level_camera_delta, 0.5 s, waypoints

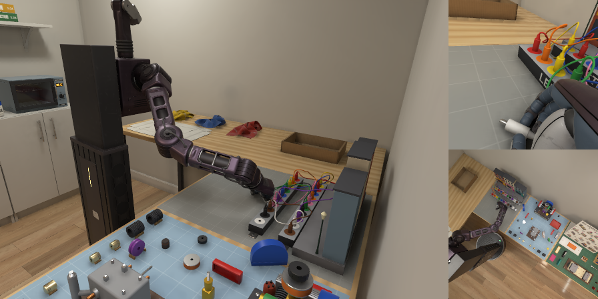R 143 492 873, -12 86 49, 97 0 24, 4, tips 15 27 90, 15 50 92, 5 37 63, -8 34 56, -18 33 50. Base. Camera 490, 1 35 94, 100 -3 0

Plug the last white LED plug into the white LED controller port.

R500500500499499501496t500505498i500494498m500500495r500500496l501500496 B500500500
